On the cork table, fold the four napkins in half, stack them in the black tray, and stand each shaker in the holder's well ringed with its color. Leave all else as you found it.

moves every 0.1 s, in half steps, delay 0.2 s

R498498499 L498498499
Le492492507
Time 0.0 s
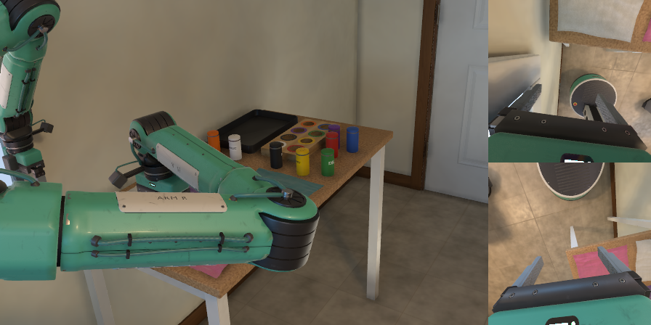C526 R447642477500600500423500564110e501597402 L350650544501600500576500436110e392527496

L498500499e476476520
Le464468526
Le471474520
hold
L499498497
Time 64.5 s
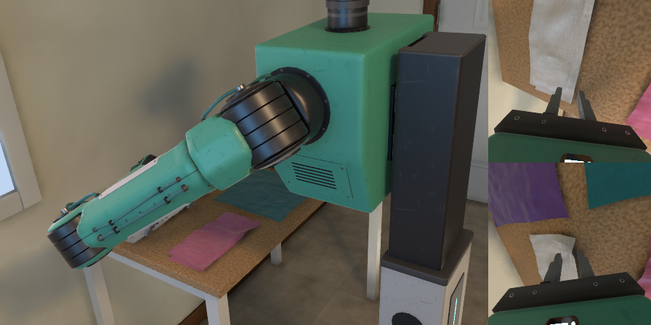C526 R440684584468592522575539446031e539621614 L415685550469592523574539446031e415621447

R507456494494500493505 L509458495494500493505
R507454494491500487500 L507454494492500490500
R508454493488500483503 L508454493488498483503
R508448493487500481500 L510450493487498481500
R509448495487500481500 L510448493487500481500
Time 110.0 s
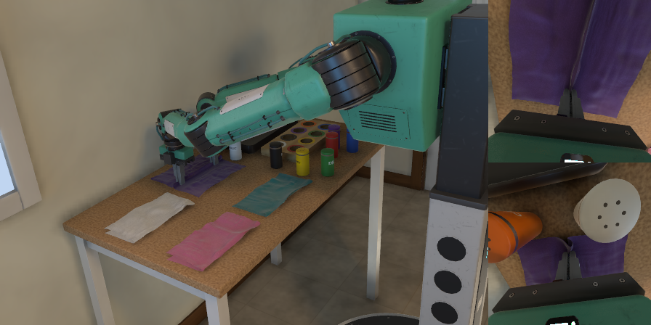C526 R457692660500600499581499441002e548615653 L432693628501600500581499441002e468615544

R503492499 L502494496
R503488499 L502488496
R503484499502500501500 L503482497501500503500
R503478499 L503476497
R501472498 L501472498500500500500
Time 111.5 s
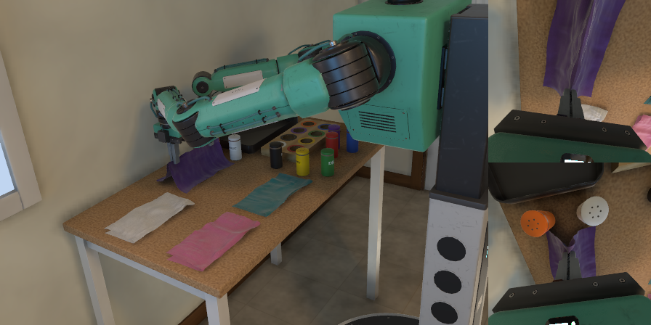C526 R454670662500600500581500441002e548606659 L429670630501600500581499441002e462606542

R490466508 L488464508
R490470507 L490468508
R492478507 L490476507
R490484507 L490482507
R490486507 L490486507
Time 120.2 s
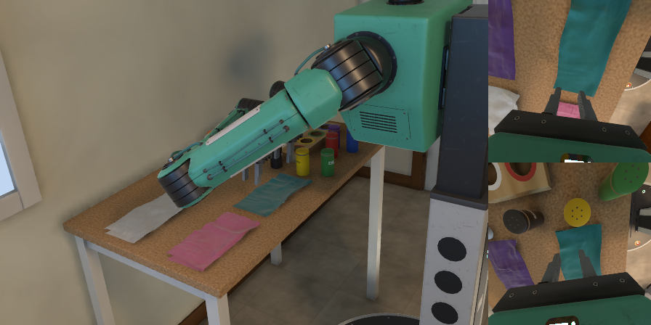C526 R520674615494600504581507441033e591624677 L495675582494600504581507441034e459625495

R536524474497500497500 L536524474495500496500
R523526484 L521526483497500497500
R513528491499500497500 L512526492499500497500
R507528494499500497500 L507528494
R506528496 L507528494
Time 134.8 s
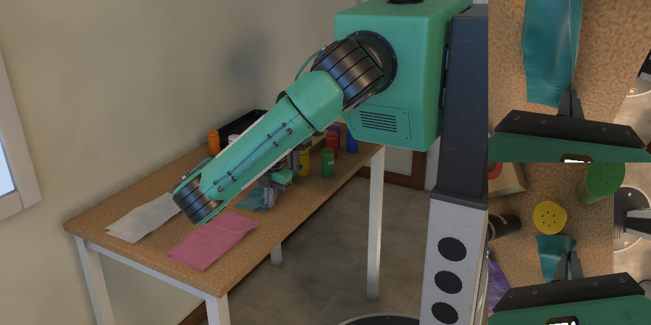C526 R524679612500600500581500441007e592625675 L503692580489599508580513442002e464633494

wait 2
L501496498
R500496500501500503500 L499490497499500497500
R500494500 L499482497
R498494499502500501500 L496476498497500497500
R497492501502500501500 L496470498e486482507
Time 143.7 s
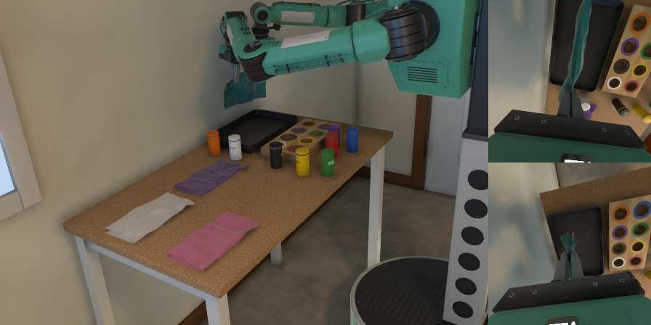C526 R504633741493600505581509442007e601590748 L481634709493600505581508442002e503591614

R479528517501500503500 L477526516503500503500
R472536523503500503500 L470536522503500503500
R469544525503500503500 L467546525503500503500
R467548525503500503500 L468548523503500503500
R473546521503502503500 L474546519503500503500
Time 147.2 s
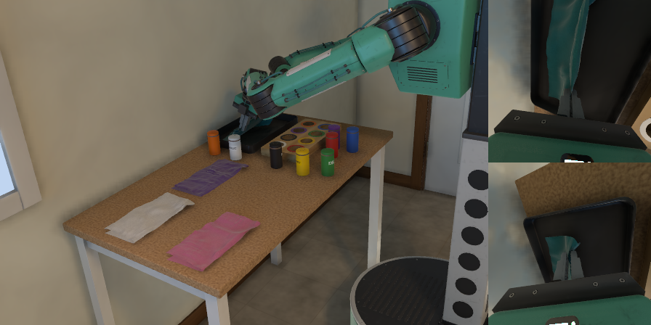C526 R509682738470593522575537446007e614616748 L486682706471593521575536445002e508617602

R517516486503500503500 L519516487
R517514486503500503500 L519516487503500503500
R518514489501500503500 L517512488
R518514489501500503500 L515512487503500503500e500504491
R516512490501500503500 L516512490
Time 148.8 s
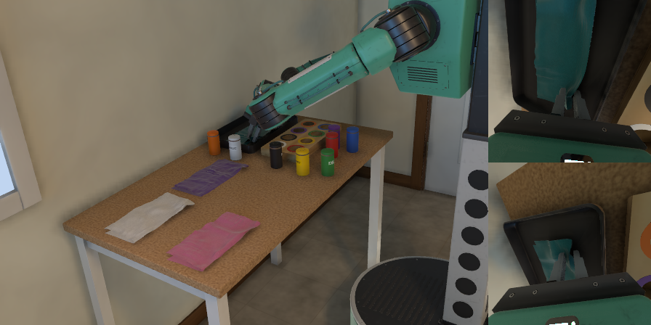C526 R516687733466591525574542447022e621621750 L493688700466591524574542447022e509621595

R506494496502500501506 L506494496500500500505
R506492496 L506492496
R506490496500500500500 L504490495
R506486496497500497500 L504484495498500499500
R507480494495500496503e493484506 L507478494495500496504
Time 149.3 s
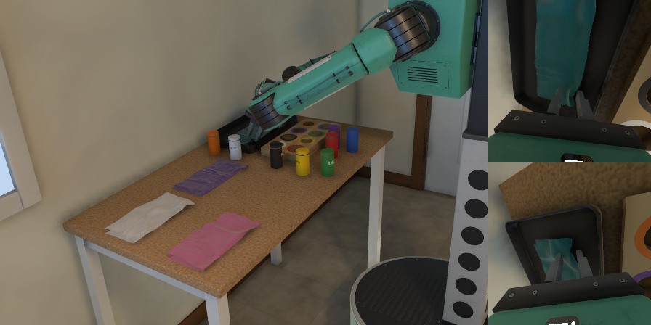C526 R517686733466591525574542447028e622620750 L494687700466591525574542447027e508621594

R507470494495500496500 L509470495494500493500
R506462496496500494500 L507464494496500494500
R507458494494500493500 L507460494496500494500
R508458493494500493504 L507458494494500493503
R508456493493500490500 L511456494493500490500
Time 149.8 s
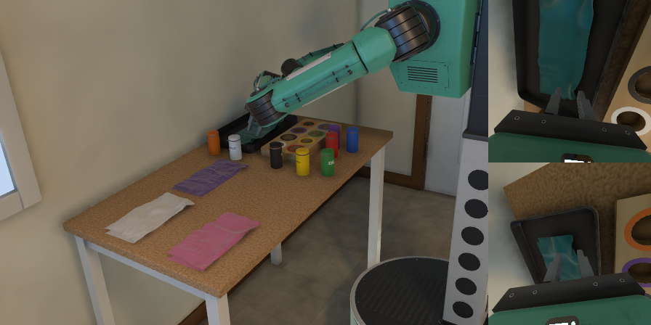C526 R518679732470593521576536446031e621616753 L495679699471593521576536446031e506617594

R510454492491500487500 L512454492491500487500
R513450491489500486500 L513450491489500486500
R514446489489500486503 L514448489489500486504
R516448490491500485500 L516448490491500487500
R514452489491500485500 L513452491491500485500
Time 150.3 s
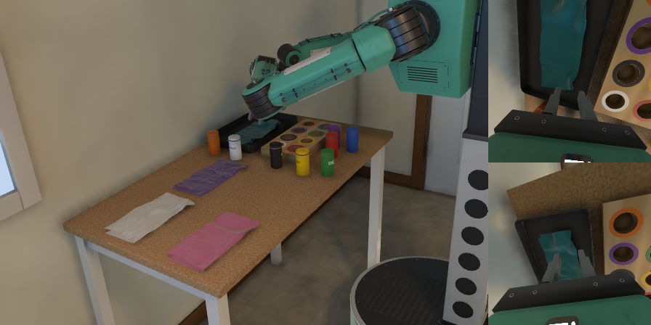C526 R521666730481597513579523443038e619610754 L498667697482597513579523443038e504612596

R511464490490500484500 L510464492490500484500
R508476493491500487500 L507476494491500487500
R506488496494500493500 L506488496493500492500
R504494500497500497503
hold
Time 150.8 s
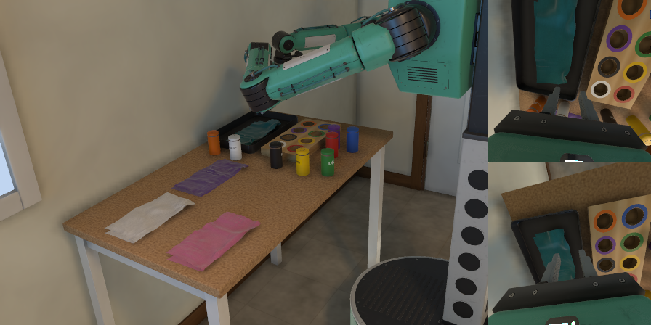C526 R523658728493600505581509442038e616607754 L500659695493600505581508441038e503608599

hold
hold
hold
R495510506498500499489 L495510502499500497491
R489522515497500497479 L486522507497500497482
R480538524497500497500 L473540512497500497500
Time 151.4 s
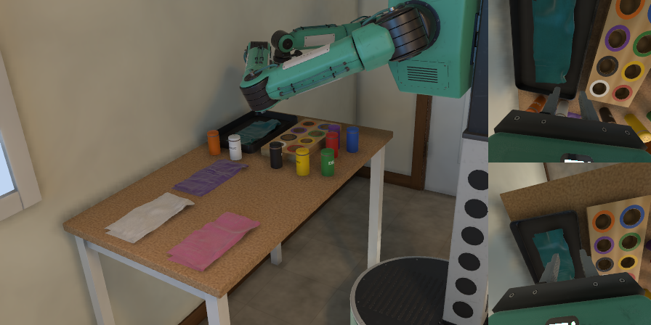C526 R523659728493600505581508442030e615607754 L500659695494600504581508441033e503608599

R473550532497500497490 L464554517498500495490
R470560537498502495500 L460562515496500494500
R468560536498500495491 L464564517495500496490e520508539
R476556529497500497500 L470560513497500497500
R485548519496500498500 L481552509499500497500
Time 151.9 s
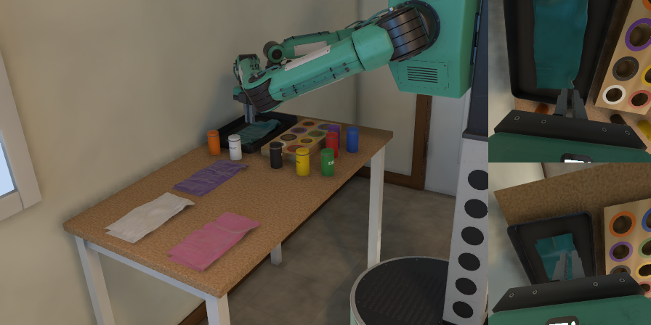C526 R515674738499600501581502442000e609610747 L489676700499600501581501441000e507611607

R494540508498500499500 L492544503499500497500
R502532501 L498536499
R503530497 L503532497
R503528499 L503530497
R503526497e490504489 L503524497
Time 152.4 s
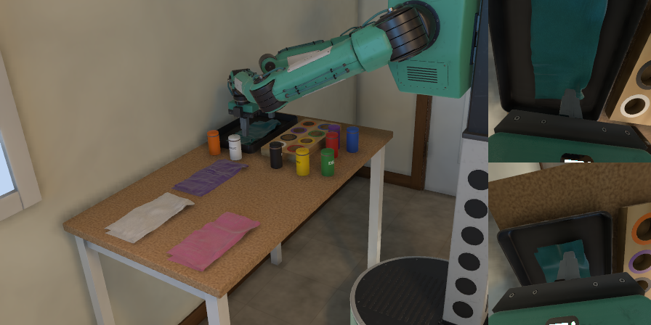C526 R513684740500600500581500442000e606614743 L487686701501600500581499441000e511615611

R503522497 L503516497
R505514498 L509506495
R506510496 L512502492
R510504493 L515500487
R514500489 L519500482
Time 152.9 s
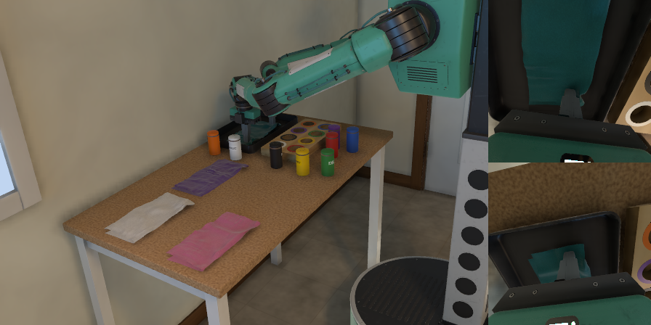C526 R514690739500600500581500442000e606615742 L489690700501600500581500441000e512617611

R517498488 L522498481
R520498485 L522498481
R522498486 L518498484
R519498487500500500510 L517498488500500500510
R515492491500500500506 L512492492500500500506
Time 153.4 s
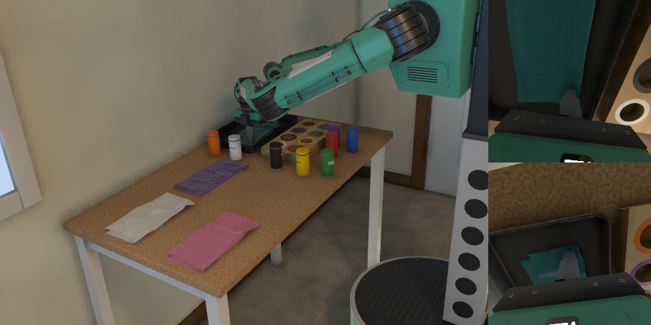C526 R518690736499600500581500442000e610617744 L494691695500600500581500441000e510619605

R510484492 L510482493500500500507
R509472491 L506472496
R507464490500500500512 L508464497500500500511
R510452487 L512452497501500503500e486480496
R513442482502500501511 L515442496501500503509
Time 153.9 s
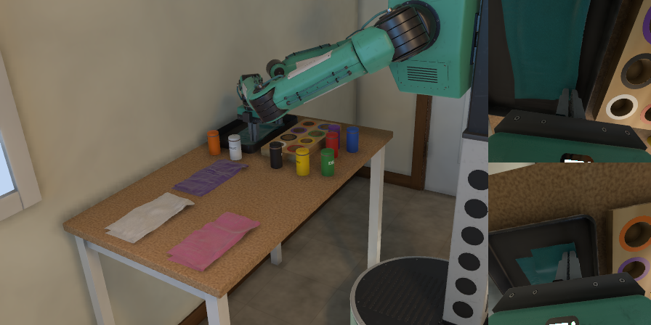C526 R521684734500600500581501442014e612616747 L496685694500600500581500441014e509618602

R516428479503500503500 L519428493501500503500
R518420475503500503508 L523422493501500503508
R520420474e507470519 L525420494503500503500
R517426477501500503509e503470517 L524426495504500502509
R513444482 L519442497502500501500
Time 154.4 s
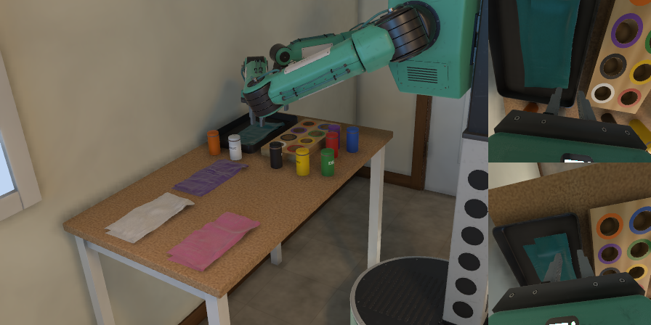C526 R524667728497600502581504442031e616610753 L500667693497600502581503441031e504611598

R510462487501500503500 L512462497501500503500
R505480494 L505480498
R503492497
hold
hold
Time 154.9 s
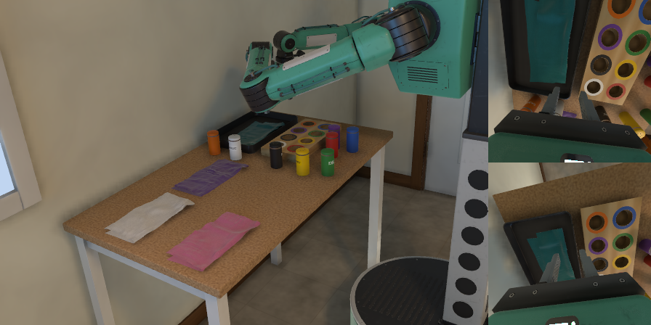C526 R526658726495600503581505442040e617607755 L503659693496600503581505441040e503608598

R493508506501500498490 L493510506498500499490
R482520516499500497480 L481522513499500497480
R466536526497500497500 L465538524499500497500
R458550536497500497490 L453552531499500497490
R451558540 L446564537497500497500
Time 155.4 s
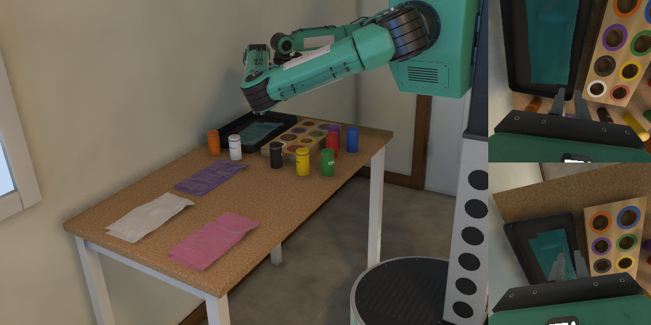C526 R521664730498600502581503442011e614607752 L497665697498600502581503441011e504609601

R453562540498500499491 L447566535497500497490
R461558533498500499500 L458560529
R472552523501500498500 L471554520500500500500
R483546512 L484548510
R493542506 L493540506
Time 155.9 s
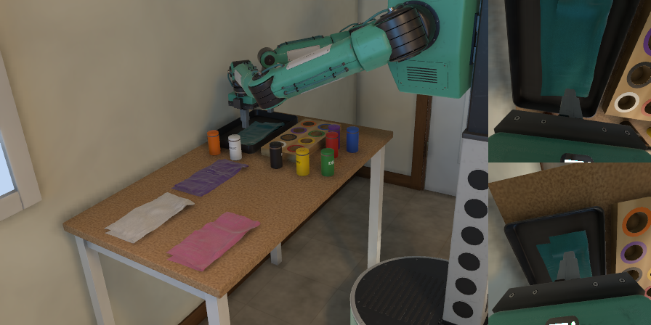C526 R511678738500600500581500442000e603611743 L486680704500600500581500442000e511612614

R499540502 L497534501
R500538500 L499532502
R500528500 L500526500500500500500
R500518500 L500516500
R501508498 L501506498
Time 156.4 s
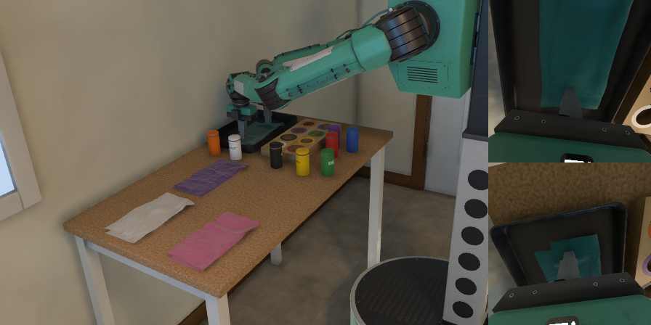C526 R509689739500600500581500442000e601614738 L485690706501600500581500441000e514615618

R503502499
R500498500
R497498501 L500496500
R493498501 L497496503
R489498504 L495498502
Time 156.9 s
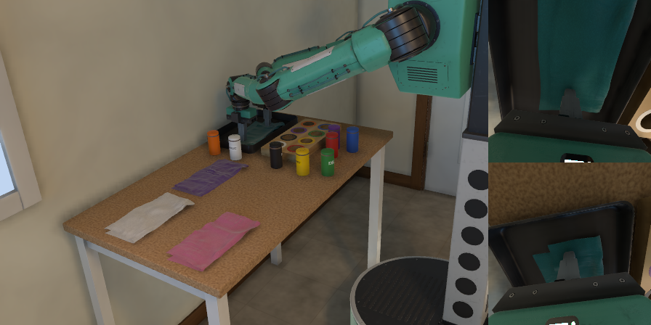C526 R509690740500600501581500442000e600615736 L484691705500600500581500441000e515616619

R486496507 L493498501
R484496506 L491498500
R482496505 L490496502
R482498505 L491498500
R484498506 L495498502
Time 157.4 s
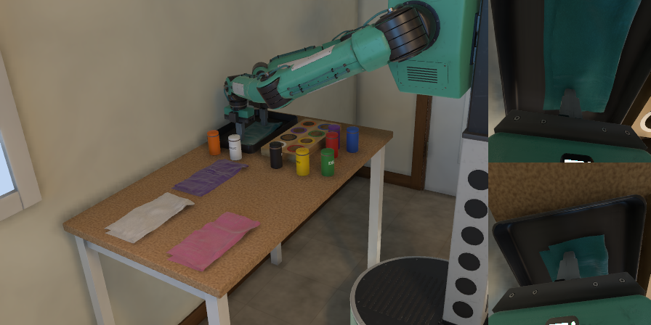C526 R504690741500600500581500442000e595613731 L482691706500600500581500442000e516615621

R489496504 L496498500
R494496504 L496496500
R497496501
R500496500
hold
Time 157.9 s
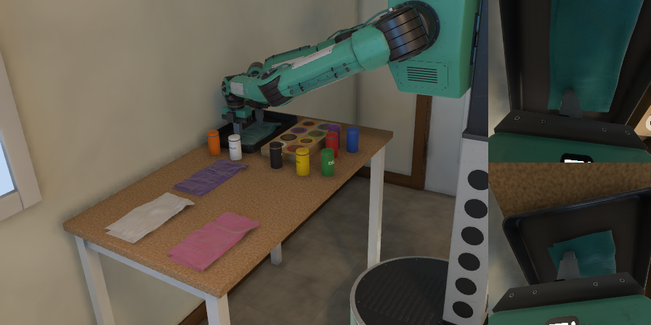C526 R500690743500600501581500442000e590611726 L480691707500600500581500441000e516614623

hold
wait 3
R508496497
hold
hold
hold
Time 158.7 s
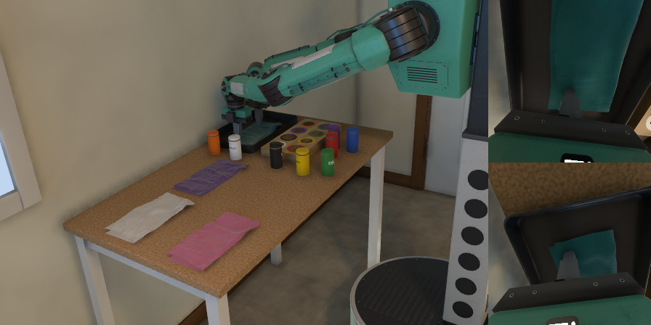C526 R501690743500600501581500441000e590611726 L480691707500600500581500442000e516614623

hold
R503498497 L501500498
R505500498
R505500498 L503500497
hold
hold
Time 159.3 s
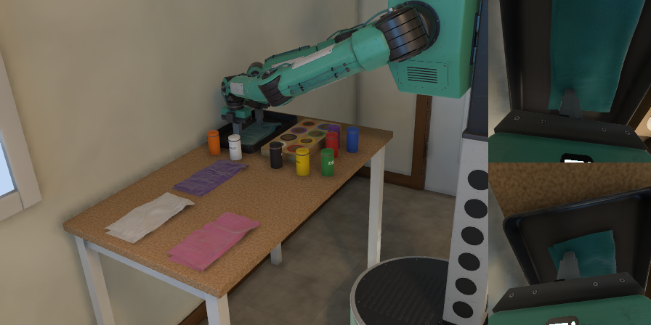C526 R501691743500600501581500442000e590611726 L480691707500600500581500442000e517614623

R503498499 L500500500
hold
R500498500 L497500503
R499498502 L494500504
R497498503 L493500506
